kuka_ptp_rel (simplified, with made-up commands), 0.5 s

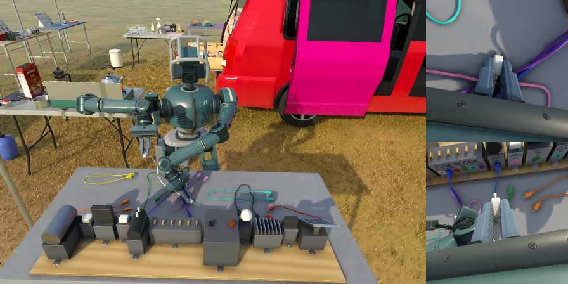R joints 137 69 -111 138 -101 83 76, 408 -263 262, 64 -9 -77, -14 -99 0, 12. L joints 86 -22 -112 60 -113 97 133, 475 -87 16, 43 47 -77, 74 -68 0, 12. Torso joints 310. Base. Camera 1381 -211 894, -83 21 -52, 24 97 2

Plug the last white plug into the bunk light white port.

R: PTP_REL {A1 -0.82, A2 -7.70, A3 -0.96, A4 -2.73, A5 -0.23, A6 -1.80, A7 5.49}
R: GRIP(0.0)
L: PTP_REL {A1 4.25, A2 1.69, A3 -2.74, A4 4.87, A5 -2.26, A6 3.51, A7 0.36}
L: GRIP(0.1)
